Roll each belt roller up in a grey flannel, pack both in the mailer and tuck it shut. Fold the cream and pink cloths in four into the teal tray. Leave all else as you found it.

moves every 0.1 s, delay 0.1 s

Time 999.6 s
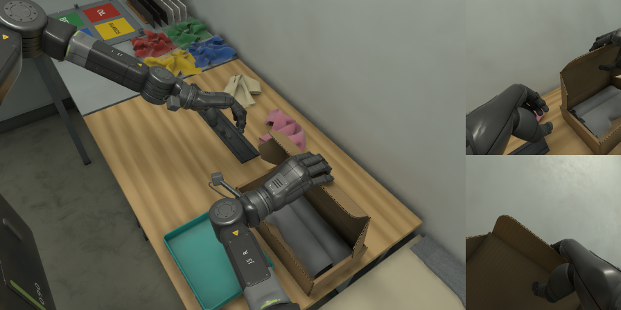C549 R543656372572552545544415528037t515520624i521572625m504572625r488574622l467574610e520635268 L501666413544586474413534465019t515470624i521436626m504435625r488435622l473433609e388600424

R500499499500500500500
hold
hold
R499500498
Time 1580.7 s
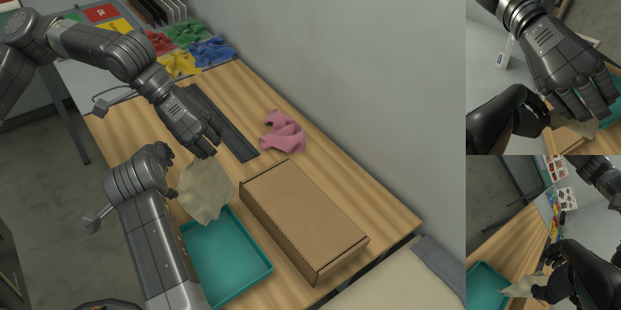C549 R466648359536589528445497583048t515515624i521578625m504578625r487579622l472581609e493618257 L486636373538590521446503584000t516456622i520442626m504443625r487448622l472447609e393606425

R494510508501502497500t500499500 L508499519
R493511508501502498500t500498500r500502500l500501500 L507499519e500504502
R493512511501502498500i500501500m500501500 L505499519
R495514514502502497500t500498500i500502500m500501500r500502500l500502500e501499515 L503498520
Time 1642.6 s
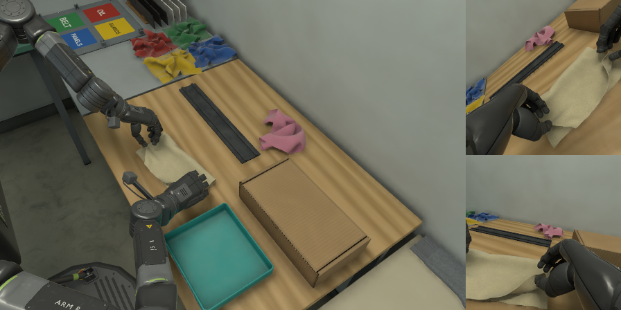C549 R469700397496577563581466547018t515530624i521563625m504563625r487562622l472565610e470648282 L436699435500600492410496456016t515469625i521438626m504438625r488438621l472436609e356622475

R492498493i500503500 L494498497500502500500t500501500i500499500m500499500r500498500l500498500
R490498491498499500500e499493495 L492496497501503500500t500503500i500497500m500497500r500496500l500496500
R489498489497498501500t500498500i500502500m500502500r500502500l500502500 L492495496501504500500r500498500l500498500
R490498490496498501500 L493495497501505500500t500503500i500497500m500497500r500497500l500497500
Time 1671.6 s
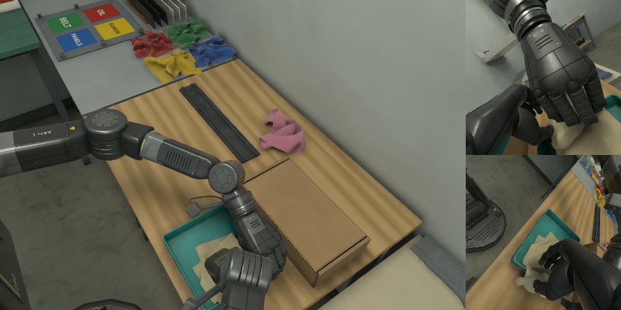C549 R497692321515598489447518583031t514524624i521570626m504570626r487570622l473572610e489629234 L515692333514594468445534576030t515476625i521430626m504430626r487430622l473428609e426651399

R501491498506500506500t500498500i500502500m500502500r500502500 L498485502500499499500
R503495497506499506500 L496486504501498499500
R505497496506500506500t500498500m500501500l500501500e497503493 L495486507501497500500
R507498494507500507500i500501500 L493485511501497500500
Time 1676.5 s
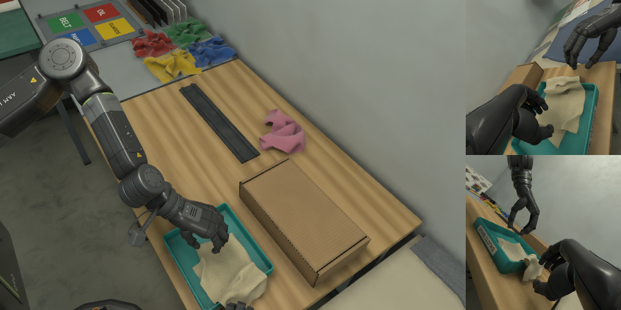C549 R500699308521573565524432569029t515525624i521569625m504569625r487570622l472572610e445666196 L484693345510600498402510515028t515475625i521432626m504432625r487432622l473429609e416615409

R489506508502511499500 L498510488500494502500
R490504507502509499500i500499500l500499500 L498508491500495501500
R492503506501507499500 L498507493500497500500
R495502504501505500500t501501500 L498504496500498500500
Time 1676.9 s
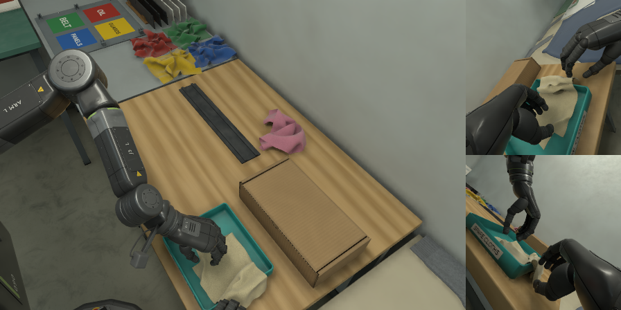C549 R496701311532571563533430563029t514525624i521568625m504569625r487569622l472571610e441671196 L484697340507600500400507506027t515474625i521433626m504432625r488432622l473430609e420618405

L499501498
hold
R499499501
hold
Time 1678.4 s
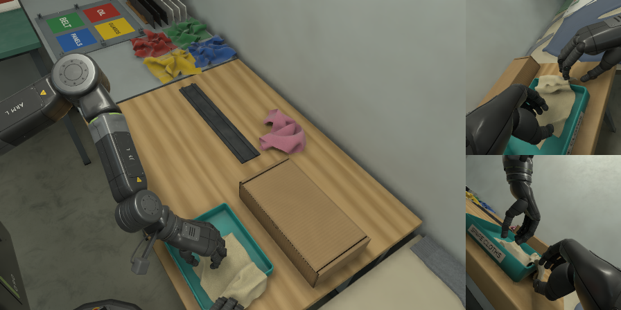C549 R496702312531571564538430560030t515524624i521569625m504569625r487570622l473572610e442673197 L484698339507600500400507505027t515474625i521433626m504432625r488432622l473430609e420619404

R504501504505500509500m500501500r500501500
R503501504505500508500t500499500m500501500r500502500
R503501505504500507500t500499500i500501500
R504500505502500505500
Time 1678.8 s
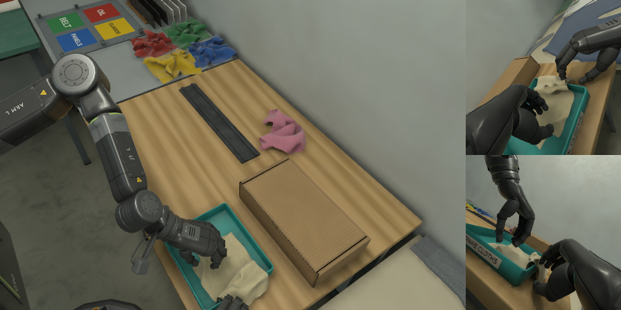C549 R497703314522569569547431555033t515523624i521571625m504571625r487571622l473573610e443675199 L484698339507600500400507505027t515474625i521433626m504432625r488432622l473430609e420619404

R504500504
R504500504
R503500505500500500500
R504499505
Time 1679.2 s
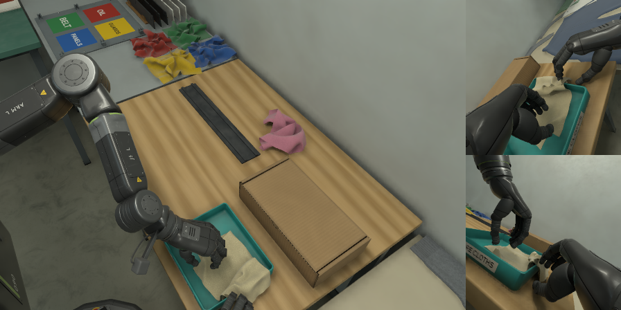C549 R499703316520569570549432554034t515522624i521571625m504571625r487572622l473573610e446675200 L484698339507600500400507505027t515474625i521433626m504432625r488432622l473430609e420619404

R504499504
R504499504500500500500
R503499504
R502499503r500499500l500499500
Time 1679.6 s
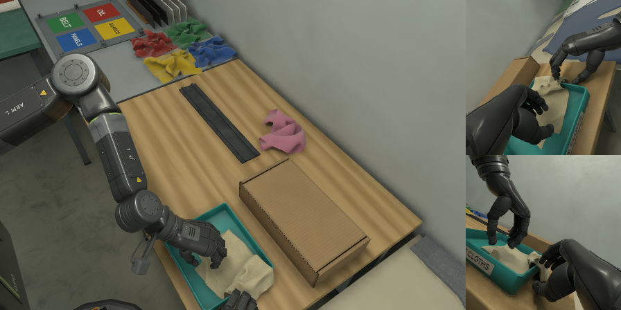C549 R501703317519569570549431554034t515522624i521572625m504571625r487572622l473573610e448675201 L484698339507600500400507505027t515474625i521433626m504432625r488432622l473430609e420619404

R501499501i500499500l500500499
R500498499t500501500i500498500m500499500l500499500
R500497498t500504500r500495500l500495500
R501496498t500502500r500499500l500499500
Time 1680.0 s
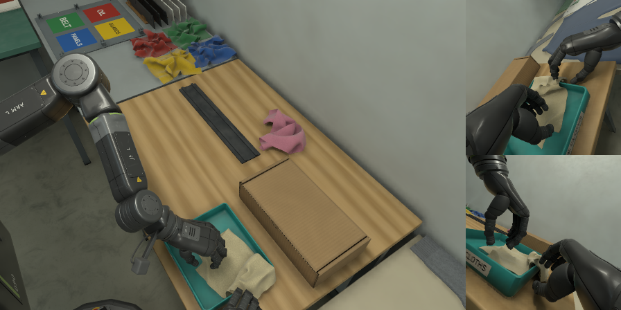C549 R502703317519569570549432554033t515523624i521571625m504571625r487571622l473573609e449675201 L484698339507600500400507505027t515474625i521433626m504432625r488432622l473430609e420619404

R501496498t500503500i500499500m500499500r500495500l500496500
R501496498t500499500r500501500l500502500
hold
hold
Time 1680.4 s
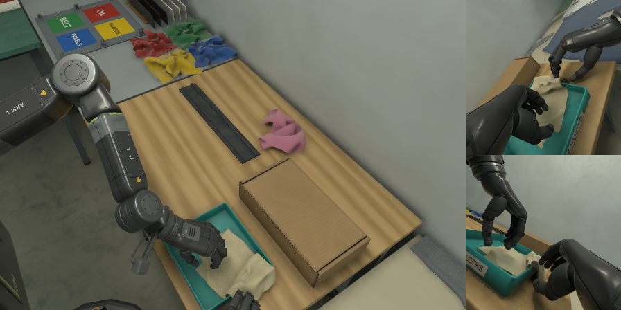C549 R502702316520569570549432554029t515525624i521569625m504569625r487568622l473570609e449674200 L484698339507600500400507505027t515474625i521433626m504432625r488432622l473430609e420619404

hold
L500501500
L501504500500499500500i500499500m500499500r500499500
L502506500
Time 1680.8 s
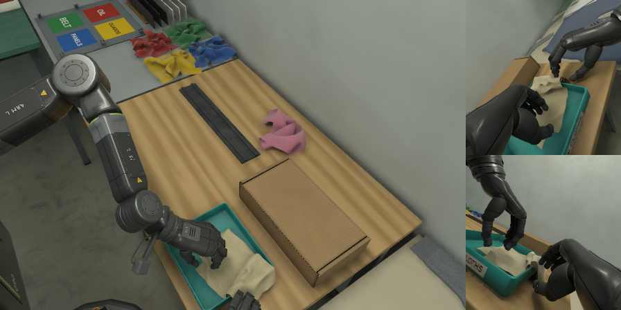C549 R502702316519569570549431554030t515524624i521569625m504569625r487569622l473572609e449674200 L484699339507600500400507505027t515474625i521432626m504432625r488432622l473430609e421619404

L502507501500499500500t500501500l500499500
L503508501500498500500
L503509501r500499500
L503509500500499500500
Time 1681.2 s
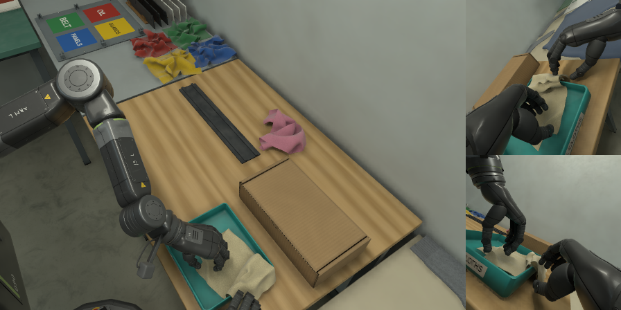C549 R502702316519569570549431554030t515524624i521569625m504569625r487569622l473572609e449674200 L486703339507600500400507503028t515475625i521432626m504432625r487431622l473429609e422623403

L503508500500499500500i500499500m500499500
L502506500
L501504501
L500502501
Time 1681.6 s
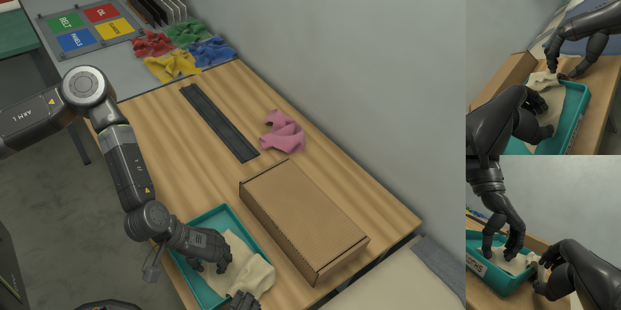C549 R502702316519569570549431554030t515524624i521569625m504569625r487569622l473572609e449673200 L487706339507600500400507502029t515475625i521431626m504431625r487430622l473429609e423625402

hold
hold
Lt500501500
L500501501
L500502501
hold
L499503501
Lt500501500
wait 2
Lt500499500i500501500m500501500r500501500l500501500
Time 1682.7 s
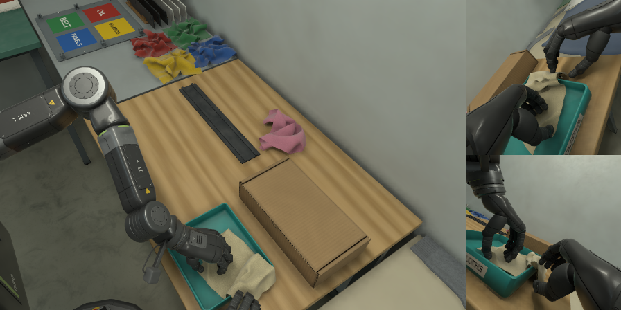C549 R502702316520569570549431554030t515524624i521569625m504569625r487569622l473572609e448674200 L487706339507600500400507502030t515475624i521431626m504431625r487430622l473429609e423625402

L500502501t500497499i500503499r500505500l500505500
L500503501499499499500t501492499i500505499m500503499r500506500l500506500
L501503501t501487497i500507498m500504498r500505500
L501502501500500499500t502482495i499509498m500505498
Lt502484495i499508498m500505499r500502500l500502500
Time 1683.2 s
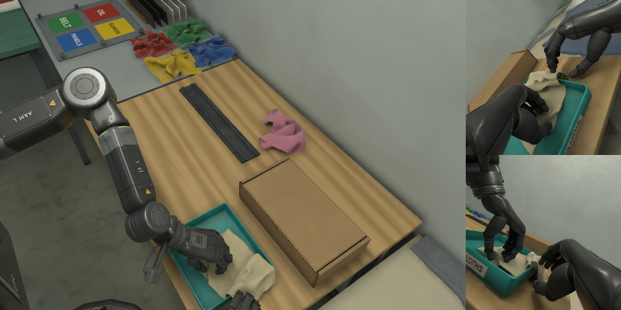C549 R502702316520569570549431554030t515524624i521569625m504569625r487569622l473572609e448674200 L487707339507600500400507501011t516463621i521438624m504435624r487436622l473435609e423626402

L500501501500500499500t501489496i500507498m500504499r500502500l500502500
L500501501t500495499i500504499m500503500r500503500l500503500
L500502501500500499500m500503500r500503500l500503500
L500502500500500499500t500498500i500503500m500502500
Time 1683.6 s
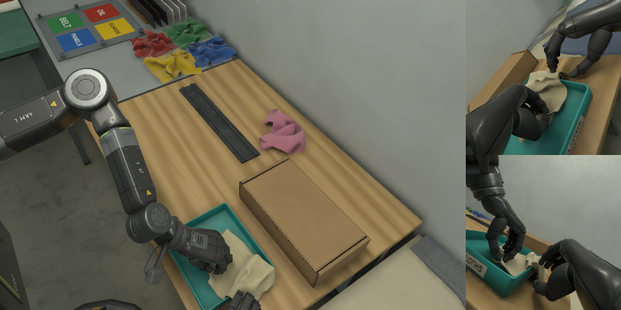C549 R502702316520569570549431554030t515524624i521569625m504569625r487569622l473572609e449673200 L488707339509600500400509501001t516457620i521442623m504439623r487439622l473438609e423627402

L500503500t500496499i500504499m500502500r500503500l499502500
Lt500497500i500504500l499502500
L500503501500500500500t500498500i500503500
Lt500499500i500502500r500501500l500502500
Lt500501500i500501500r500502500l500502500
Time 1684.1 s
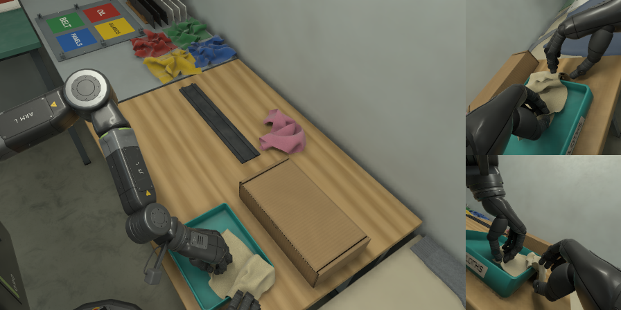C549 R502702316520569570549431554030t515524624i521569625m504569625r487569622l473572609e448674200 L488707339510599500401510501001t516458621i521443624m504440624r487442622l472440609e423627402

Lt500503501i500499501m500500501
Lt499504502i500498501
Lt499505502m500499501
hold
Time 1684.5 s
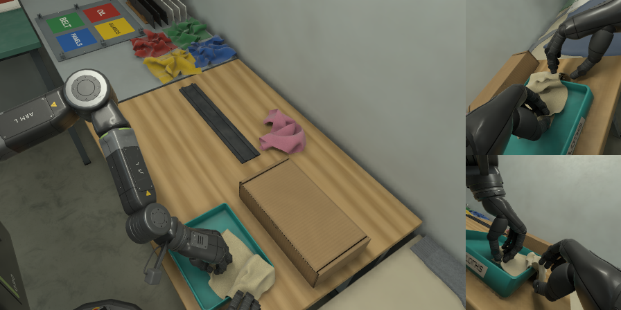C549 R502702316520569570549431554030t515524624i521569625m504569625r487569622l473572609e448674200 L488707339510600500401510501003t516460622i521443624m504441624r487445622l472443609e423627402

Lt499506502r500501500l500501500
Lt500504502m500500501
L499503501t500501500i500500501m500501500
Lt500498500i500502500
L500503501t501492497i500505499m500503499
Lt501486495i500507497m500504499l500501500
L499503501500500500500t502482492i500510496m500506498r500501500
Lt502479491i499511496m501506498
L500503501t503477489i499513495m501507497l500501500
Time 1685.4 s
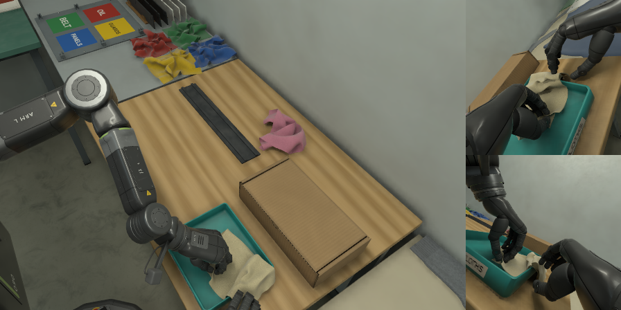C549 R502702316520569570549431554030t515524624i521569625m504569625r487569622l473572609e449674200 L489707339510599500401510501000t516459622i521444624m504443624r488445622l472444609e423627402

Lt503476488i499514494r500501500
Lt503476488i499515494m500507497r500501500l500501500
Ll500501500
Lr500501500
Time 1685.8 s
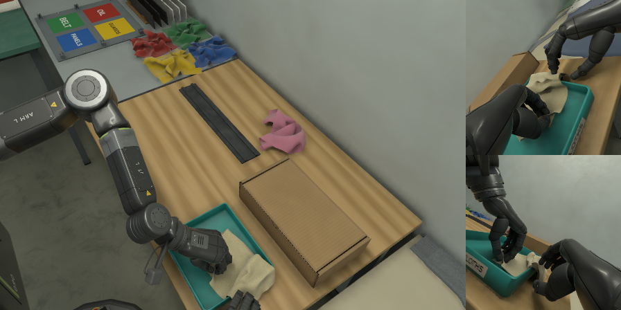C549 R502702316520569570549431554030t515524624i521569625m504569625r487569622l473572609e448674200 L489707339510599500401510501000t516458622i519443624m504444624r488447622l472445609e423627402

Lt503475488i501516494r500501500l500501500
Li501516494
Lm500507498r500501500
Li498517493m500508497l500501500
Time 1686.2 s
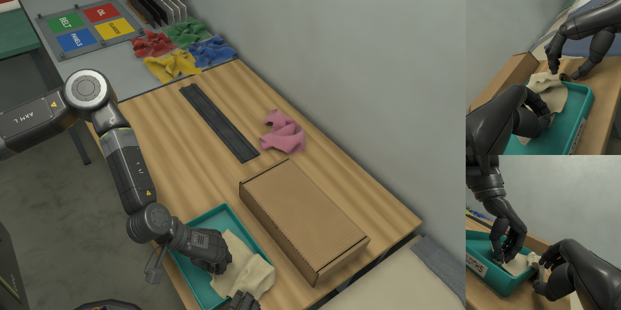C549 R502702316520569570549431554030t515524624i521569625m504569625r487569622l473572609e448674200 L489707339511599500401511501000t516458622i522444625m504444624r488448622l472446609e423627402

Lr500501500
Lt503474487l500501500
hold
L500499501500500500500
L499498502
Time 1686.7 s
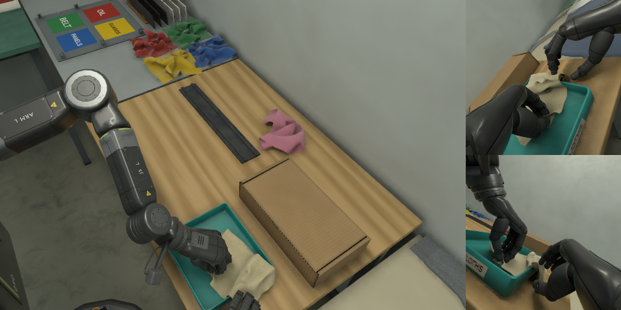C549 R502702316520569570549431554030t515524624i521569625m504569625r487569622l473572609e448674200 L489707339511599500401511501000t515458622i520443625m503445624r488449622l472447609e423627402

L499497502r500501500
L498493502500500501500i500518493m501508497
L497488502
L497486502l500501500
